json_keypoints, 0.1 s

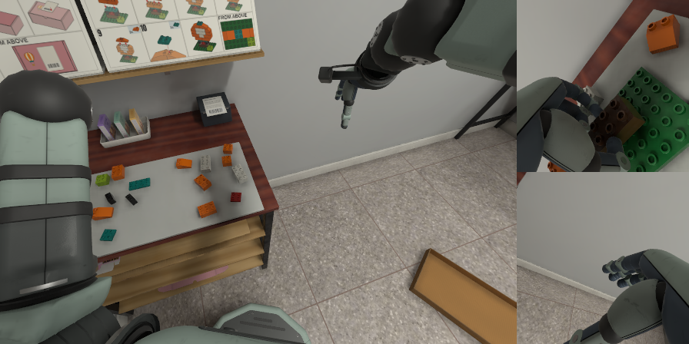R 550 -115 1104, 0 0 -100, 100 0 0, 81, tips 13 -10 103, 18 89 104, 3 90 105, -11 90 102. L 344 606 840, -1 0 -100, 44 -90 -1, 17, tips 14 -19 91, 14 -58 91, 5 -38 53, -8 -36 47. Base. Camera 129 12 1399, 60 8 -79, 14 -99 0
{"right": {"points": [550.0, -115.1, 1224.1, 499.5, -115.3, 1104.2, 600.1, -115.2, 1104.0], "thumb": [12.5, -10.3, 103.3], "index": [17.8, 89.0, 104.3], "middle": [3.3, 89.6, 105.3], "ring": [-10.6, 89.9, 102.2]}, "left": {"points": [345.3, 605.7, 960.3, 351.5, 589.4, 840.2, 335.5, 622.4, 840.5], "thumb": [13.9, -18.9, 90.9], "index": [14.1, -58.3, 91.5], "middle": [5.2, -37.9, 52.5], "ring": [-8.5, -35.7, 47.2]}, "base": [0.0, 0.0, 0.000]}

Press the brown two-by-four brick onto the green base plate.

{"right": {"points": [549.9, -115.4, 1224.1, 499.5, -115.4, 1104.1, 600.1, -115.4, 1104.0]}, "left": {"points": [344.4, 607.3, 956.2, 349.1, 598.2, 836.2, 340.0, 617.3, 836.3], "thumb": [14.8, -32.3, 86.0], "index": [16.3, -44.9, 85.7], "middle": [5.2, -37.4, 52.9], "ring": [-8.5, -35.7, 47.1]}}
